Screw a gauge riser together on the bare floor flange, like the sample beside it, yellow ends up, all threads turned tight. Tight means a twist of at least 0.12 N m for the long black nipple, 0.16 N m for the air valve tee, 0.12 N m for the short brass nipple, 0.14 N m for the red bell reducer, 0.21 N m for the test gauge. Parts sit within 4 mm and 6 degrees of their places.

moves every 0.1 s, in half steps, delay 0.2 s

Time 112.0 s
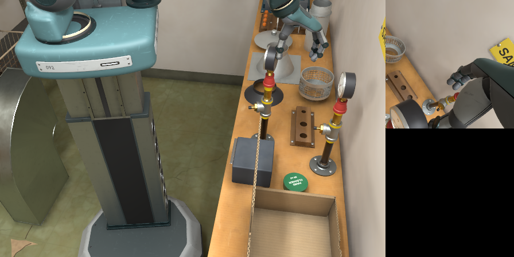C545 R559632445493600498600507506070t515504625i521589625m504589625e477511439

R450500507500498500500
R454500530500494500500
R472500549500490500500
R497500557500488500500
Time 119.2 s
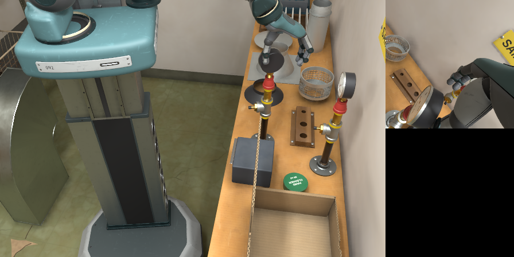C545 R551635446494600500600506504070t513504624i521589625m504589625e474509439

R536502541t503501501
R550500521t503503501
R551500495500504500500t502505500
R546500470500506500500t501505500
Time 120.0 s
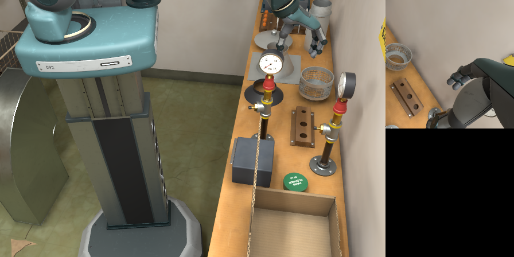C545 R562635453494600499599506509070t519504624i521589625m504589625e480514442

R447500482500502500500t496498500
R445500506500498500500t497496500
R455500533500492500500t498494500
R469502550500488500500t500494500
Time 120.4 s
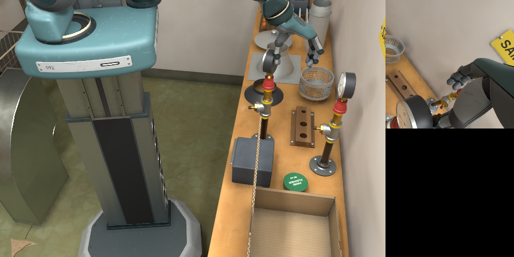C545 R555635445494600500600506503065t515509625i521589625m504589625e477510438

R495502556500488500500t502495499
R518500554500488500500t504497500
R538500539t505499500
R551500519t505502500
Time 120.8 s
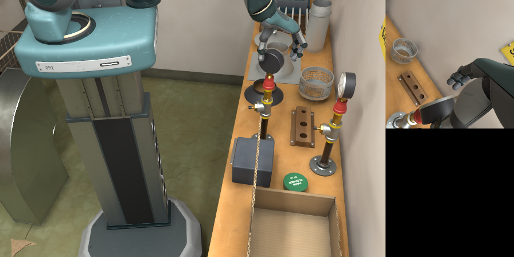C545 R549636453495600499599505510072t511503624i521589625m504589625e474509442

R552500494500504500500t504504500
R544500469500508500500t501506500
R525500451500510500500t499505500
R505500441500512500500t497505501
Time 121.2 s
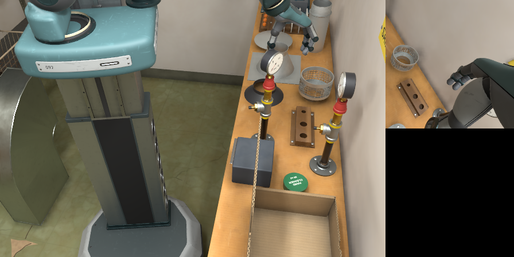C545 R558636458494600499599506513074t518500624i521589625m504589625e479513444

R480500446500510500500t495503501
R458502460498506499500t494500500
R446502484
R445500509500498500500t497496499
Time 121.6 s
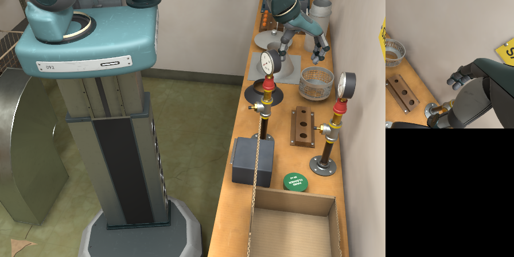C545 R561636447494600500600506504066t519508625i521589625m504589625e479513439

R456500534500492500500t499494500
R473500551500488500500t501494500
R497500557500488500500
R519500555500490500500t504497500
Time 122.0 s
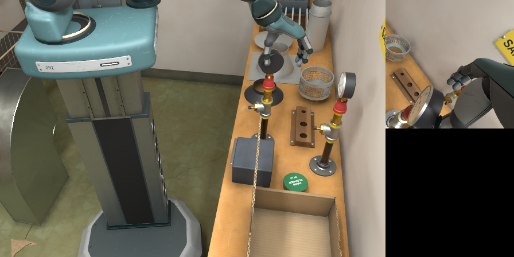C545 R550636448495600500600505506067t512507624i521589625m504589625e475509440

R539500538500494500500
R551500517t505502500
R552500491500504500500
R545500467500508500500t502506501
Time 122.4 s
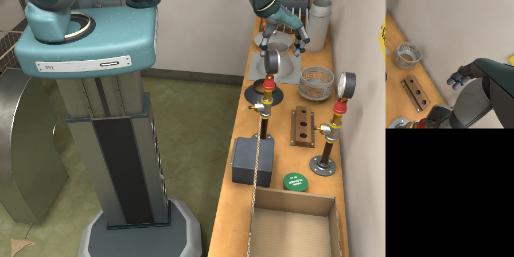C545 R553636458495600499599505514075t513499624i521589625m504589625e477511444

R524500450500512500500t499506501
R502502442500512500500
R477502447500510500500t495503500
R457500461498506499500t494500500
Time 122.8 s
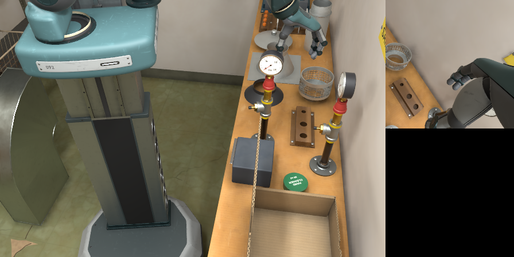C545 R562636453494600500599506508071t520504625i521589625m504589625e480514442

R446500486t494498499
R446500512500496500500t496496499
R456502534500492500500t499495499
R473502551500488500500t501495500
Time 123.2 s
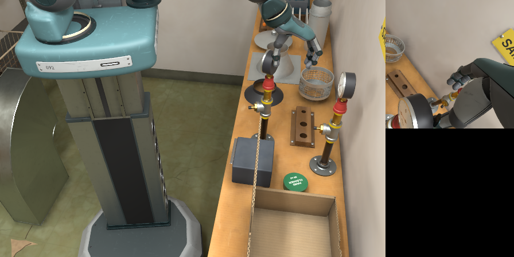C545 R556636444495600500600505503065t515509625i521589625m504589625e477511438

R499500557500488500500t503495500
R522498555500490500500t504497500
R540500536t505499500
R550502515t505502501
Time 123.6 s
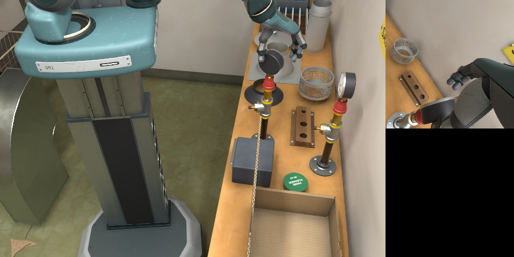C545 R549637454495600499599505511071t510503624i521589625m504589625e475509442

R545500499500502500500t504503501
R533500486500504500500t502505501
R520500483500504500500t500506500
R510500485t498505500
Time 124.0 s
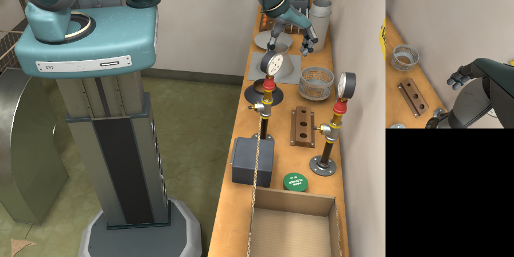C545 R558637458494600499599506513075t517500624i521589625m504589625e479513444

R505500491t497504500
Rt496503500
Rt495502500
Rt495502500
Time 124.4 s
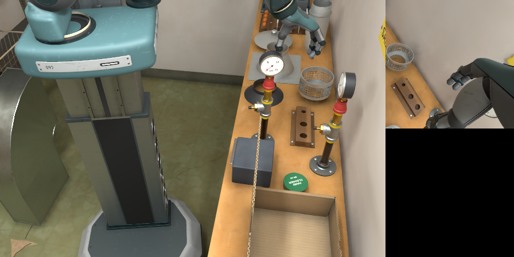C545 R561637455494600499599506511070t519504624i521589625m504589625e481514443

R498498499500500500500t495500500
hold
R499500502t495498500
hold
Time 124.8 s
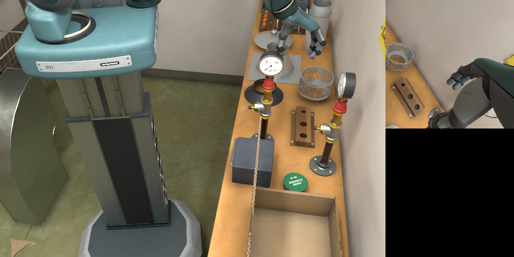C545 R561637455494600499599506511067t516507625i521589625m504589625e481514443

R497500503502500501500t496492499i500505500m500505500
R495498509504504508500t496491499
R488498514506510515500t496490499
R478496510509522526500t497492499m500502500
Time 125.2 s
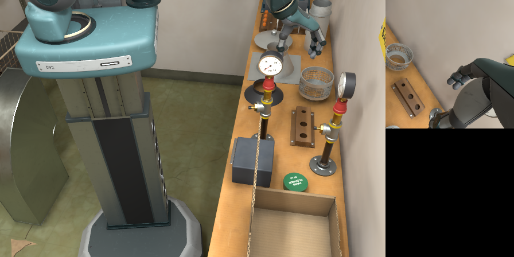C545 R561637456493600500599507510072t515505625i521592626m504591626e481514443

R469496503510530537500t501497500
R465498495507530542500t503501500
R466504487502526541500t503503501
R469508482500520537500
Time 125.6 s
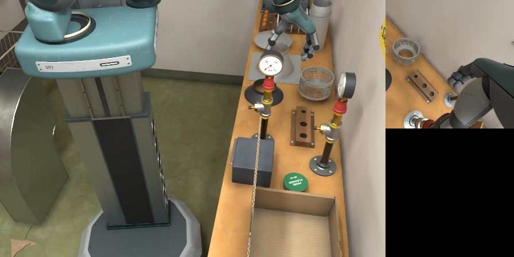C545 R555636457472596510596529494083t512496624i521594625m504594626e481514443

R471512476497514534500t501505500i500496500m500496500
R476516475498506530500t501508501i500495501m500497500
R482518475498500524500t501503500i500496500m500496500
R490510484498498514500t500503500i500496500m500495500
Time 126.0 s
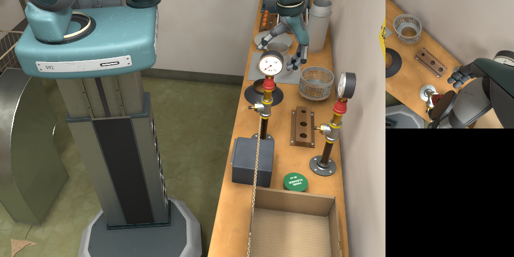C545 R548638453449585515582553481076t515501625i521592625m504592626e484517442

Rm500495500
Rt500502500i500496500m500495500
R499500502t500503500i500496500m500495500
Ri500496500m500495500
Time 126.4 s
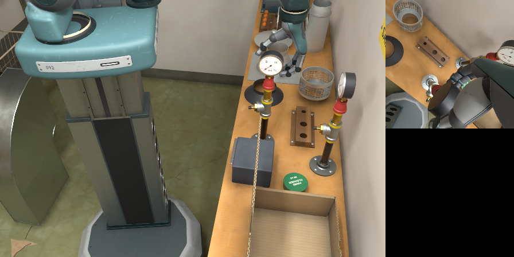C545 R545639450441580514577560482067t515505625i521587626m504587626e487521441

Rt500503500i500501500m500500499
Rt500503500i500502500m500501500
Rt500503500
Rt500503500
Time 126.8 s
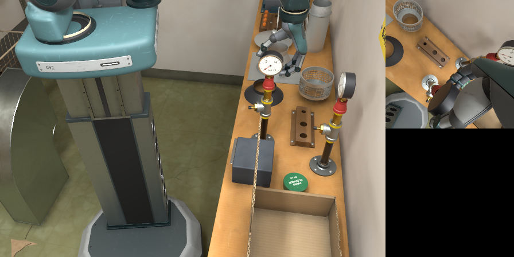C545 R546639451441580514578560482063t515508625i521586626m504585625e487521441

Rt500503500
Rt500503500
Rt500500499
Rt501512499i500492500m500495499
Rt502525496i499483499m500490498
Rt502533493i499478498m500487498
Ri499479497
Rt502534492i500477497m501485498
Ri500477496
hold
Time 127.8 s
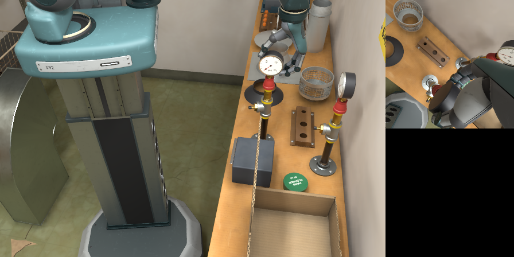C545 R545639451441580514578560482056t515513625i521584626m504584625e487521441

Rm500486497
R500500500500504500500
R500500497500518500500
R498500496500536500500
R495500493500560500500
R495500491500578500500
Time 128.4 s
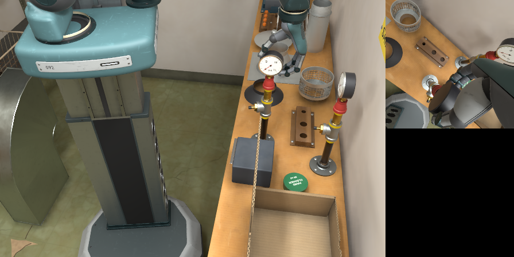C545 R546639451442580517576560477056t514513625i521583625m504584625e487521440

R494498492500586500500t505535491i499479497
R492500494500588500500
R490500494500588500500
R490498494500588500500
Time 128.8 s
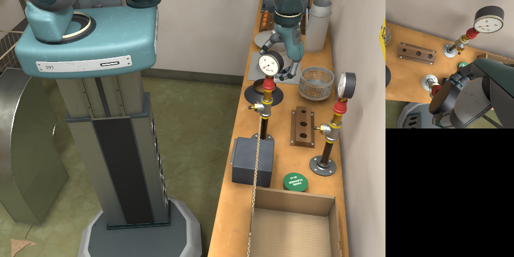C545 R545639450459580544554560441056t513513625i522583625m504584625e485518439

R490498497500588500500
R488500498500586500500
R490500499500574503500t508535492
R492498501500560503500
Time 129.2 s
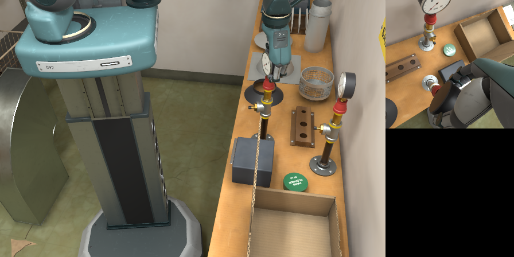C545 R545639450496580560507560420056t512513624i522583625m505585625e482515439

R492498501500546503500t511535492
R492500501500534503500t514535492i497480497
R497500500500520500500t515535491i496479496m500491498
Rt516535491i495476496m500500501
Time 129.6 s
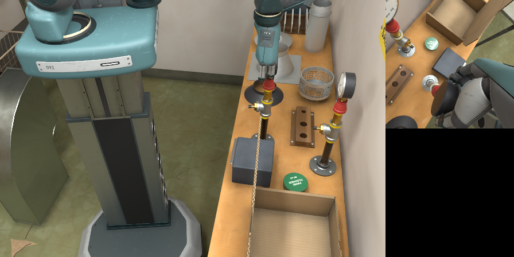C545 R544639450522580556471560426053t508514624i524583626m504581625e480513440

hold
Rt517534491m500501501
R500502497500504503500
R498502499500514503500t519534491
R497502497500524503500
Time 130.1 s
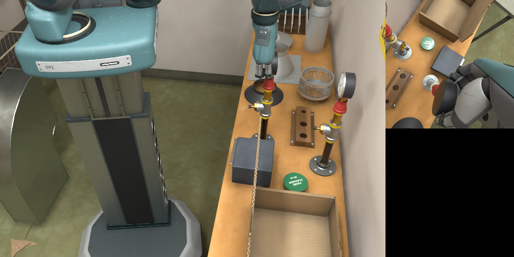C545 R544639450527580554466561428049t508516624i524584626m504574624e479513440

R497502497500518503500t521533491m501496499
hold
Rt523533491i494475496
hold
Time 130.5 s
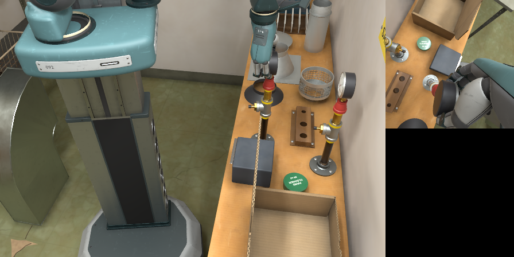C545 R544639450532579552460561432048t507516624i525584626m504573624e479512441

Rt514526495i496480498m500499500
R500500497499506504500t507509500i498493500m500500499
Rt500499500i501501500m500501500
Rt501497500i500503500m500504500
Rt501496500i500505500m500506501
R501500498t506483499i499516499m500519501
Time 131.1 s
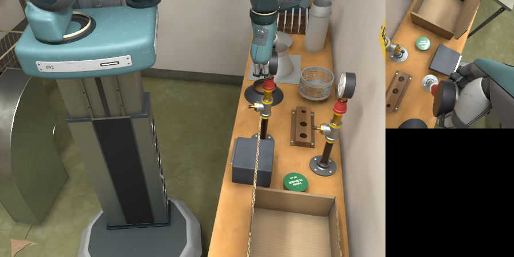C545 R544639450532580551458560432049t506514624i524585626m504572623e479513441

Rt507471497i498516499m500525502
R500500500500500500500t508476498i497511499m500524501
Rt504490499i498506499m500516500
hold
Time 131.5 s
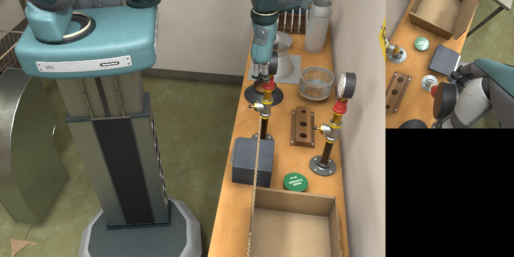C545 R544639450532580551457560433083t511497623i524600625m504590625e479513441

Rm500504500
hold
Rt501501501i499500500
hold
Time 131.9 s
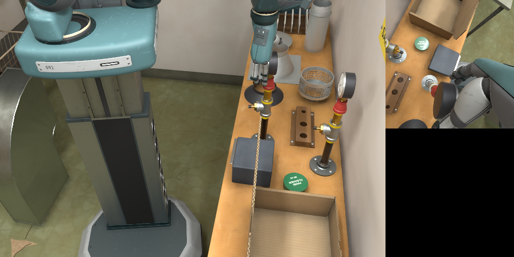C545 R544639450532580551457560433096t515487623i522606624m504606625e479513441

hold
hold
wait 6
R498496499
R495484493500502500500
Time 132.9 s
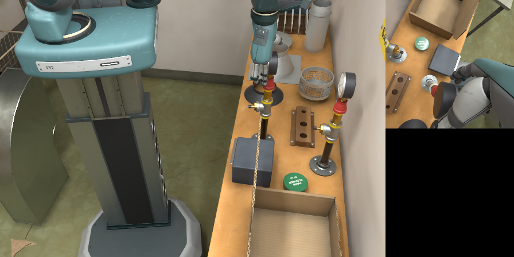C545 R544639450532580551457560433096t516488623i521606624m504607625e479513441

R492472488
R487460481
R484450479500496497500
R477442481500474487500
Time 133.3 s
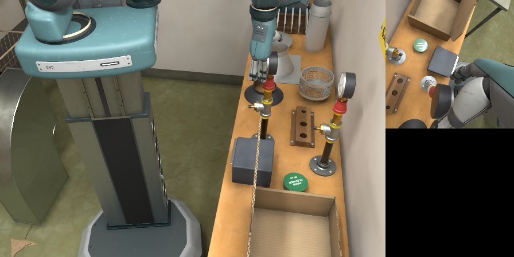C545 R543635448533580550456560433096t516488623i521606624m504607625e477511440

R472438484496446476500
R469446490492428470500
R473456498486420467500
R478466505480416468500
